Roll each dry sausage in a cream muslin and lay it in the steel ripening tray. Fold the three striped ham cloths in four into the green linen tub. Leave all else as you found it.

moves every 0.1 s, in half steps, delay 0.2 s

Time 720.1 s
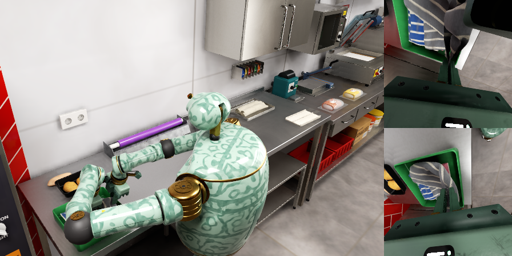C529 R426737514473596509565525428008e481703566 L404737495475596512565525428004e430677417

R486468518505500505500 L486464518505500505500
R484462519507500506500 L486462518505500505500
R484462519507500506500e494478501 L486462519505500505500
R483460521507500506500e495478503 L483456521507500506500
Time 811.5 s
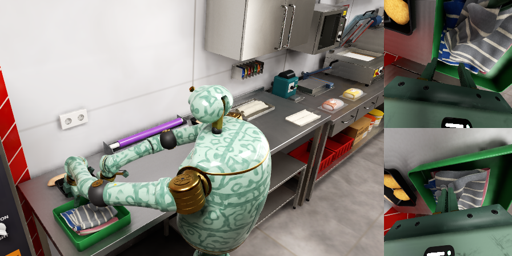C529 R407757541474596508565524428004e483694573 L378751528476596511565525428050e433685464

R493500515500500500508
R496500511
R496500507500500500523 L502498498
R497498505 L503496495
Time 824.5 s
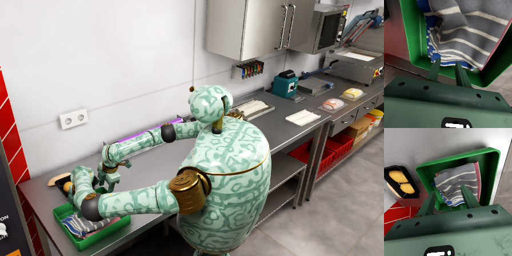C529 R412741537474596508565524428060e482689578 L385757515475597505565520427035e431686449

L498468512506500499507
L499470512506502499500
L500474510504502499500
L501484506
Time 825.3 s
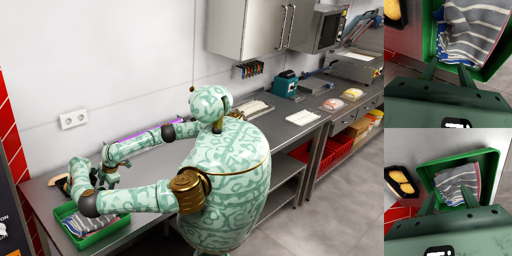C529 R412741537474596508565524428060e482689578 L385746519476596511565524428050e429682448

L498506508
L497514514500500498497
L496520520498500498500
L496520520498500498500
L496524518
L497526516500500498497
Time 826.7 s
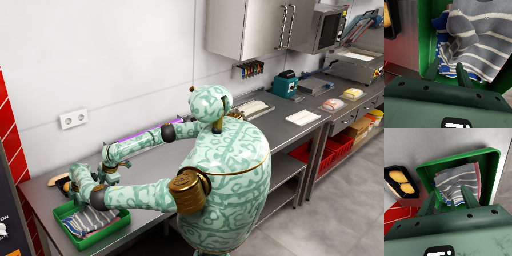C529 R412741537474596508565524428060e482689578 L383761526480598509566520427041e434689463

L502518500
L503514496500500500490
L503508496
L505502497500500500490
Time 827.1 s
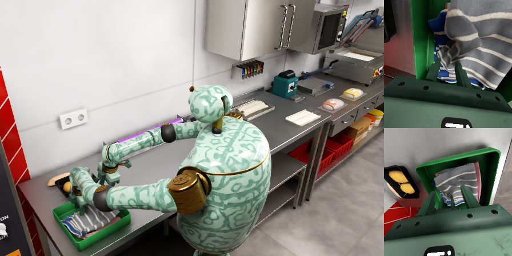C529 R412741537474596508565524428060e482689578 L383765527480597510566521427036e436692465

L505500495
L506500493500500500492
L504500493
L505498497
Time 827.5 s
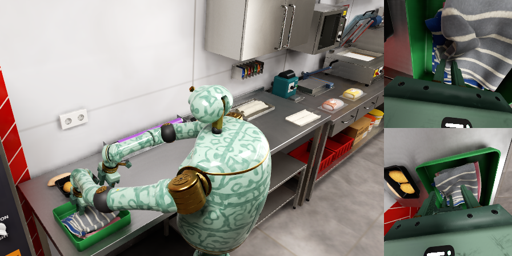C529 R412741537474596508565524428060e482689578 L384767526480598510566521427016e436692464

hold
hold
hold
L500498498500500500495
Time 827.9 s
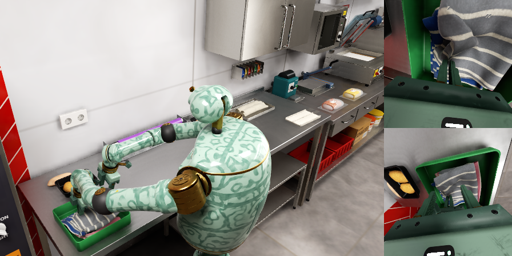C529 R412741537474596508565524428060e482689578 L384767525480598510566521427006e435693463

L502498498
hold
hold
L500500498
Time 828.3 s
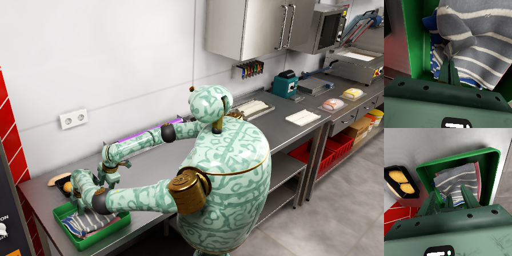C529 R412741537474596508565524428060e482689578 L385767525480598510565521427002e435693463

hold
L500496498
L500490498
L501484496
L504480493
L504478491
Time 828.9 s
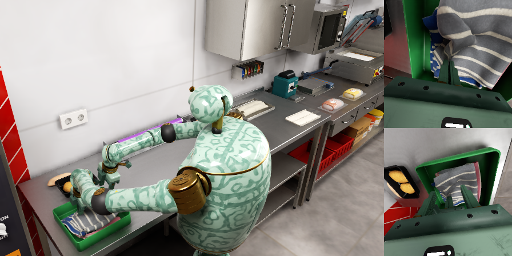C529 R412741537474596508565524428060e482689578 L384766525480597510566521427002e435692462

L502480490
L502482492
L501486496
L500492498
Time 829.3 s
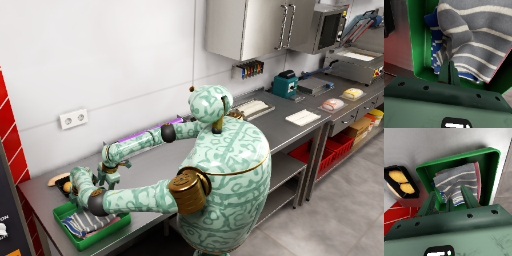C529 R412741537474596508565524428060e482689578 L385762523480597510566521427002e433690458

hold
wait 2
L503502496
L505504495
L506506493
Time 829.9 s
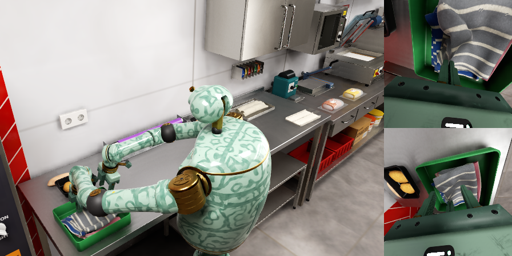C529 R412741537474596508565524428060e482689578 L385761522480598510566521427002e433689457

L504506493
L504508491
L504508491500498502500
L506508489
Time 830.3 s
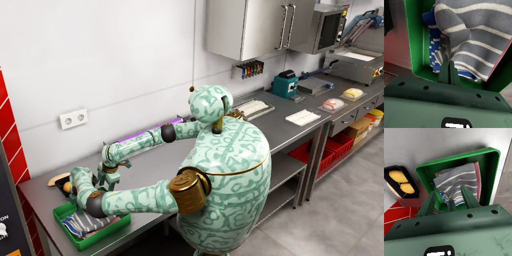C529 R412741537474596508565524428060e482689578 L385762521480598510566521427002e433690456

L508508489
L508508489
L506508491
L506506491
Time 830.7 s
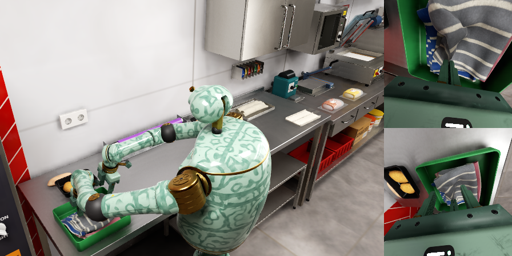C529 R412741537474596508565524428060e482689578 L386763520479597509566521428002e433691453

L508506491
L508506491
L506506489
L506504491
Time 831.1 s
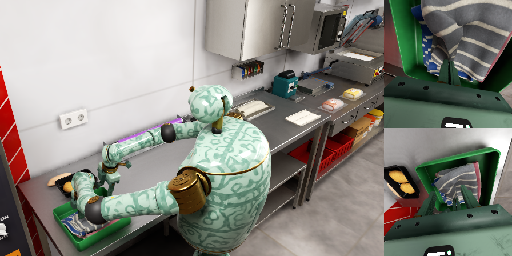C529 R412741537474596508565524428060e482689578 L388765518479597510566521428002e433692451

L506504493
hold
hold
hold
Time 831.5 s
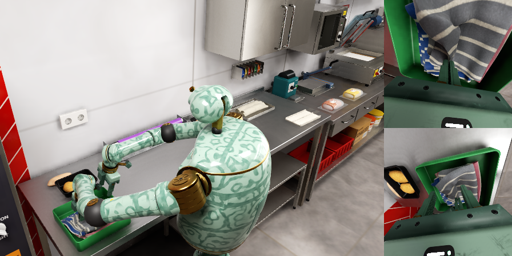C529 R412741537474596508565524428060e482689578 L389766516479597510566521428002e433693449

hold
R501500504502492502500
R502500509502482502500
R502502511504476503500
R502502511503476505500
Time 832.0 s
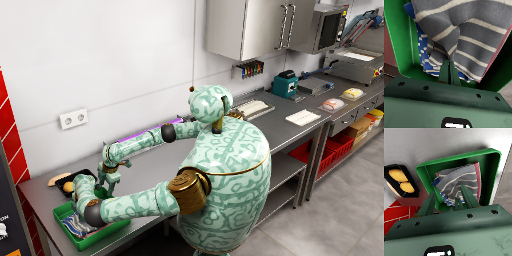C529 R412741537473596508566524429060e482689578 L389767516479597509566521428002e433693449

R500502510503474505500
R499502512503474505497
R499504512503472505500
R500504510503472505500
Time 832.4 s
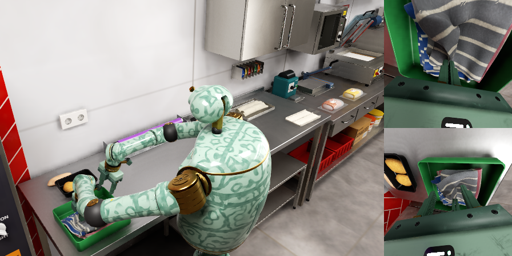C529 R412742540469595505578528444060e484690582 L389767516479597510566521428002e433693449

R500504510503470505500
R498504510503470505500
R496504511505470505500
R496504509505468505500
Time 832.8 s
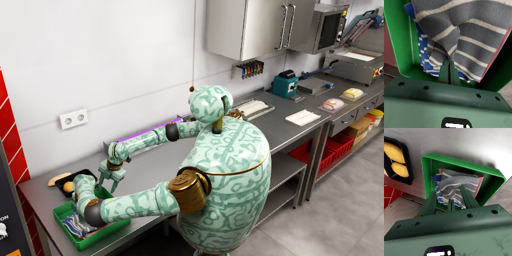C529 R412743542465594500587532463057e487692586 L389767516479597510566521428002e433693449

R496506509503468505500
R496506509503468507497
R494506509505468507497
R492506507507468508500
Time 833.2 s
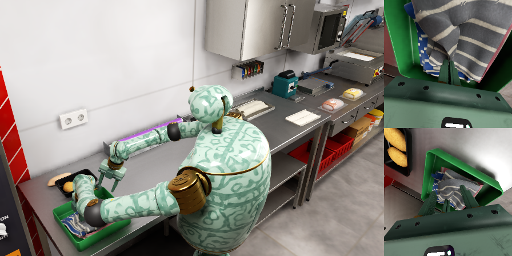C529 R411744544463593495592536484056e489693589 L389767516479597510566521428002e433693449

R492506507507468506500
R492506507509468506500 L500500498
R491506506509470508500
R491508506511470508500
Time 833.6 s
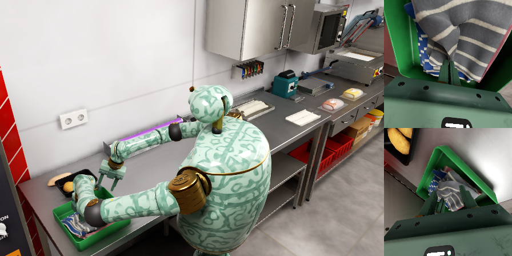C529 R409746546461591491592540505054e491694591 L389767516479597509566521428002e433693449

R490508508509470508500
R491508506509470508497
R491508506509472508497
R491508504509472506500
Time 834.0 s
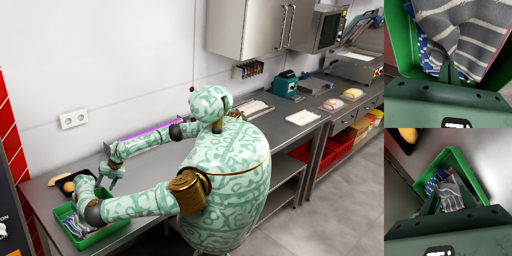C529 R407747547458590488586543527054e491695592 L389767516479597509566521428002e433693448

R491508504509472506500
R491506504509474506500
R491506504507476508500
R489506502507478506500
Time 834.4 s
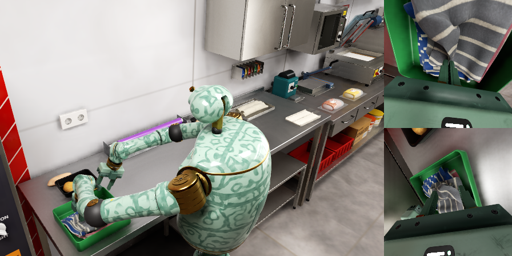C529 R405749548457589485576545547051e491696591 L389767516479597509566521428002e433693448

R491506502507478506500
R491506502507480506500
R496504501504488503500
R498500500
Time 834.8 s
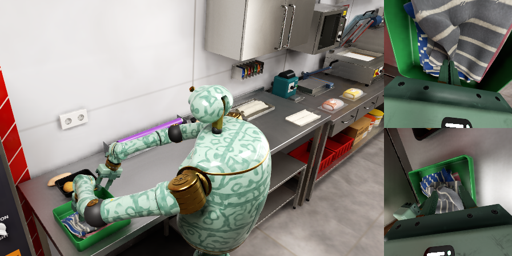C529 R403751549456588482564545563051e491696591 L389767516479597509566521428002e433693448

hold
hold
R500498500496508499500
R500498500492516498497
R502500500490520498500
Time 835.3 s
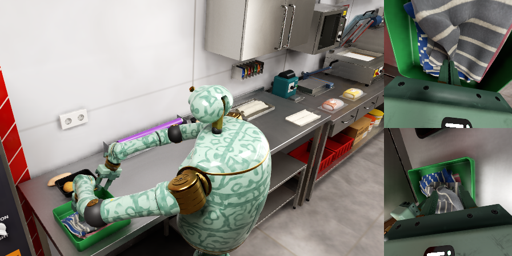C529 R402751549456588481561544565051e491696590 L389767516479597509566521428002e433693448

R502500498491522496500
R500500498491524496500
R500498498489524496500
R500500500489526496500
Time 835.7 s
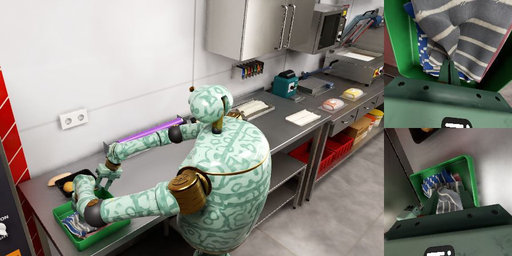C529 R402751549455588482570547554048e491697590 L389767516479597509566521428002e433693448

R500500500489528496497
R500500500489528496500
R500500500489528496500
R500500498487528495500
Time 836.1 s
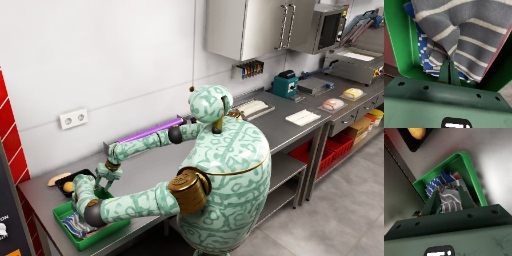C529 R402751549455588483580548536045e491697590 L389767516479597509566521428002e433693448

R500500498486528497500
R498498500486528497500
R498498500487530495497
R498500498487530495500
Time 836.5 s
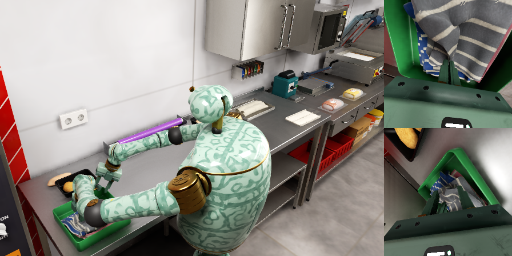C529 R402752549454587484586548514045e492698589 L389767516479597509566521428002e433693448

R499502496489530496500
R499502496489530494500
R497502495491530492500
R493506492491530492500
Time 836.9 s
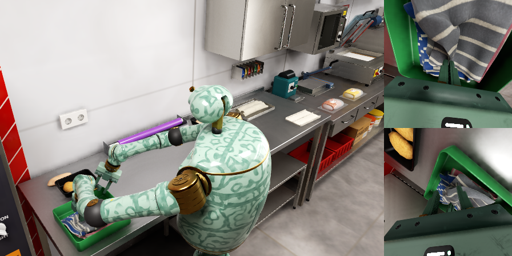C529 R401752549453587486588546491042e491699588 L389767516479597509566521428002e433693448

R492508490491528494500
R491510486491528494500
R490510488493528494500
R490510488493526494500
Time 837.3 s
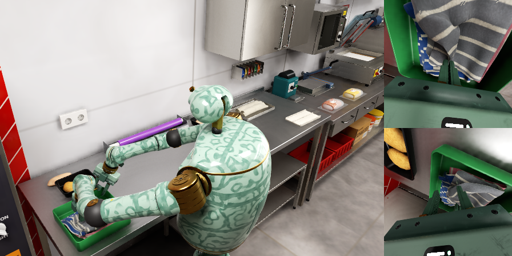C529 R400753547455589489587540471042e489699584 L389767516479597509566521428002e433693448

R492512490493522494500
R496516491
R497520493500504498500
R497522493
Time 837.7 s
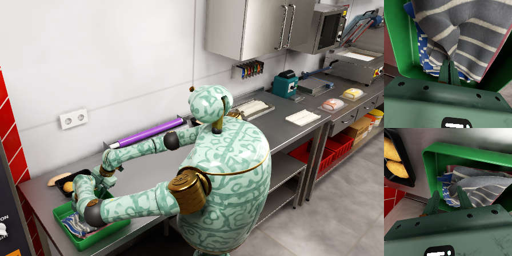C529 R397756545458590492581534451042e487699578 L389767516479597509566521428002e433693448

R495520495
R496512497
R500504498
hold
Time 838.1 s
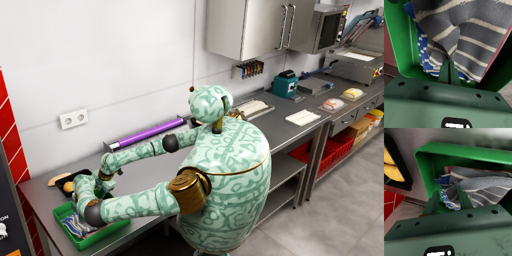C529 R397760543458591493580533450042e486700574 L389767516479597509566521428002e433693448

hold
hold
hold
R498504500498500500494
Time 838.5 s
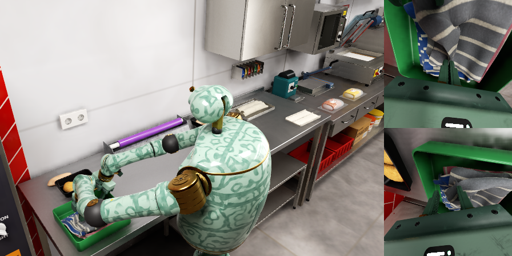C529 R397761543458591493580533450042e486700573 L389767516479597509566521428002e433693448

R498508500498502500484
R500510498
R501508496500500502474
hold
R502502498500500500466
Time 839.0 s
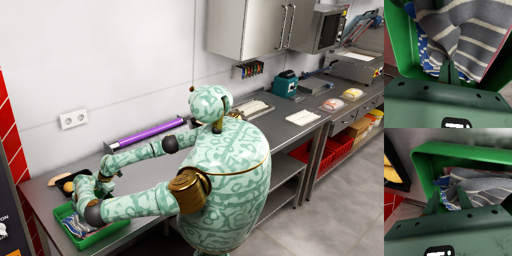C529 R396762543458591493580532449042e486701572 L389767516479597509566521428002e433693448

R504500499
R504500499
hold
hold
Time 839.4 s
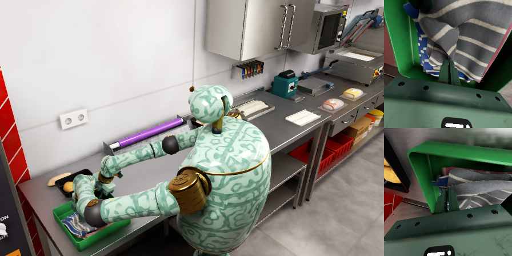C529 R396763543458591493580533449005e486701572 L389767516479597509566521428002e433693448

R502498500500500500495
hold
hold
R500500500
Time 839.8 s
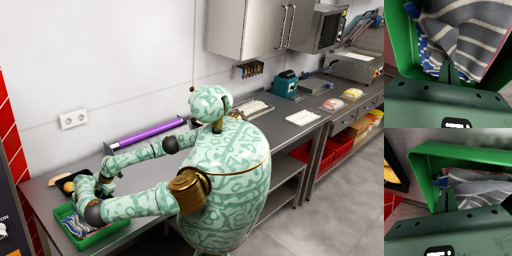C529 R397763543458591493580533449003e486701572 L389767516479597509566521428002e433693448

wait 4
R502490500 L502490502
R504482501e497490514 L501482504500502500500
R506476501500502498500 L499476506
R508474500 L499476504
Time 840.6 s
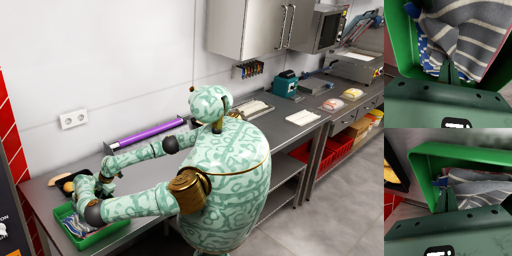C529 R397763543458591493580533449003e486701573 L389766516479597510566521428002e433692448

R509474498500502498500 L501474504502500500500
R509474498500504498500 L504474503
R509474496 L504472501502500502500
R511472494498504498500 L504472499
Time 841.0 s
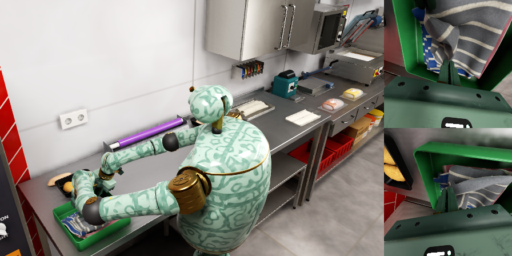C529 R398757543459591494579532448003e486699576 L389761517479597510565522427002e432690448

R514472493498504498500 L507474495502498500500
R516472491500504498500 L509474494
R521474488501504496500 L512472490502496500500
R522474484501506496500 L515472489
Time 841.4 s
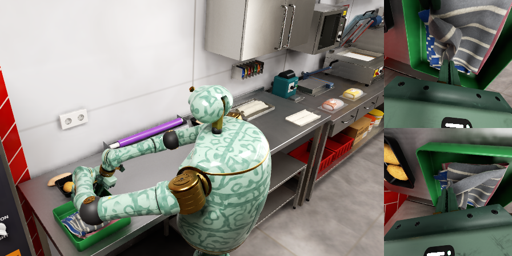C529 R400753542460591494578531446003e486698578 L389757517478597511565523428002e431687445

R522476484 L515474487502498500500
R522476482500504498500 L515476487502498500500
R522476482501504496500 L515476485
R523476480501504496500 L518476483
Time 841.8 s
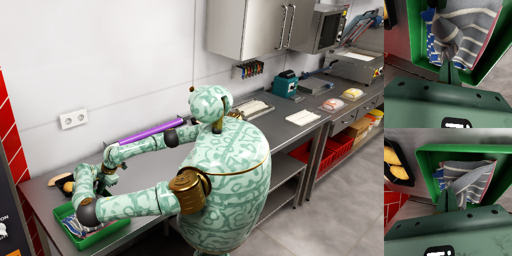C529 R404747539461592496577530443003e486697580 L392750514477597512567524430002e430685441

R525478479498504498500 L518476483500498498500
R525480479500504498500 L520478482
R525482479500504498500 L520482482
R525486477500504498500 L521486480
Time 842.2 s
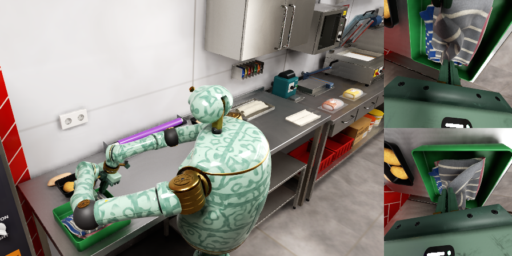C529 R409742535462593497575529441003e486695581 L395746511477597512568525431002e430682435

R525490477498504498500 L521490480500498500500
R525492477498504498500 L521492480
R525494477500504498500 L520496482
R525496477 L518496481
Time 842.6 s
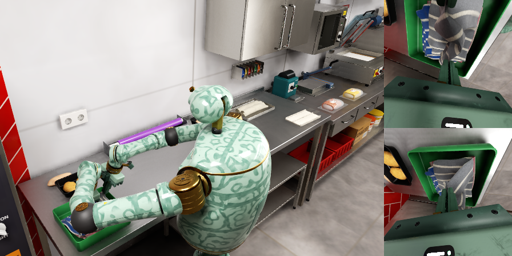C529 R414739530463593499574528439003e486695581 L399743507477597512568525431002e430681430

R523496476500502498500 L518498481500498498500
R523496476498504498500 L518498481
R523498478 L518500483
R523500480 L516500483
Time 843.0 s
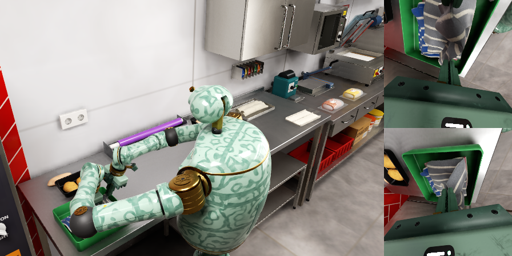C529 R419738526464593500573528437003e485695580 L403742503477597513569525432002e431680426

R520504484500502498500 L515504487
R517506485 L513508488
R515510487498502500500 L511510488
R513512488498502500500 L510510490
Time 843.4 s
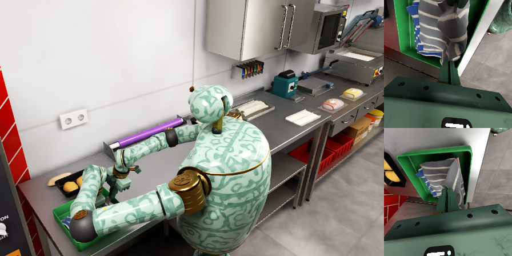C529 R423738522465594500572527436003e485695579 L406742500478597513569525432002e432681422

R510508492 L507506495
hold
hold
hold
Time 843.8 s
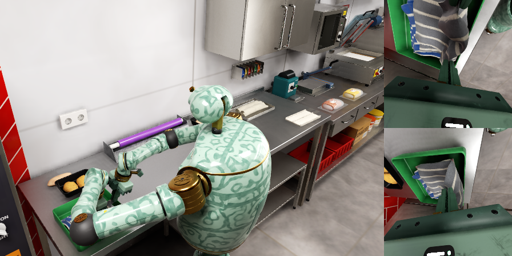C529 R425740519465594500571526435003e485697578 L408744498478597513569525432002e432682420

hold
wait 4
R494498507502500502500 L497498504500498502500
R489500512504502503500 L492498509501498504500
R486500518503502505500 L487498514503500505500
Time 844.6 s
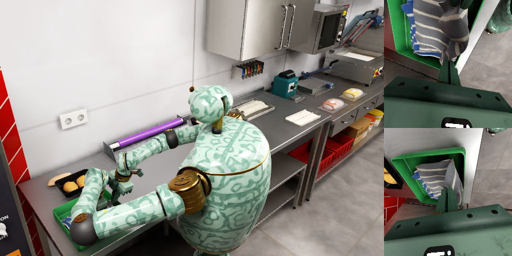C529 R426740519465594500571526435003e485697578 L408744498478597513569525432002e432682420

R484500517503500505500 L485496515505500503500
R482500519505500505500 L485496515505500503500
R482500519505500505500 L485496515505498505500
R482502519505500505500 L485498515505498507500
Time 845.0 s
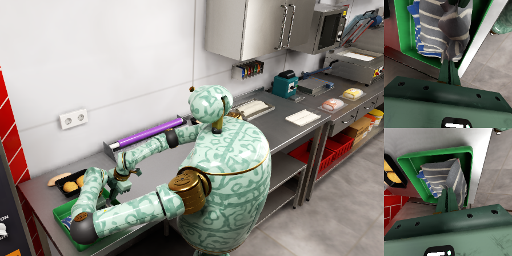C529 R423741522463593502570529435003e486696579 L406744500475596514569528433002e432682422

R482502519505500505500 L484498517505500505500
R481504521507502506500 L484500519505500505500
R481504521507502506500 L484500517507500506500
R480508518505500505500 L484504517507500506500
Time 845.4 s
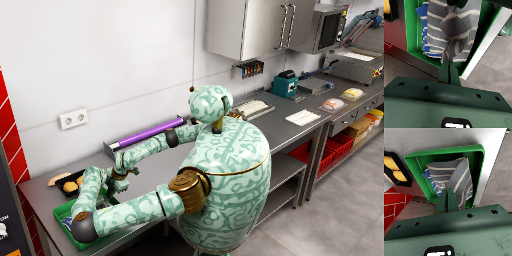C529 R419741526460591506569534436003e486696579 L402743504472594517568532435002e432683423

R480512518505500505500 L482508517505500505500
R480516518505500505500 L482512517505500505500
R482518519505500505500 L484516517505500505500
R482518519505500505500 L484518517505500505500
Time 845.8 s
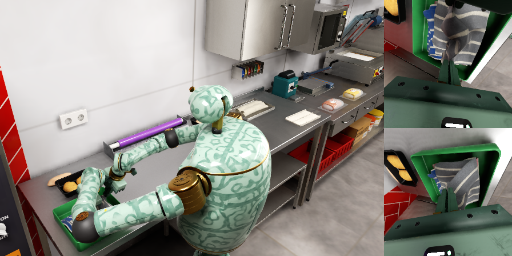C529 R414743531456589510567540438003e486696579 L398745508468592521567538436002e432685425

R482518517505500505500 L485516515505500505500
R482520517505500505500 L485516515505500505500
R482520517 L485516515505500505500
R483518515503500505500 L485518515505500505500
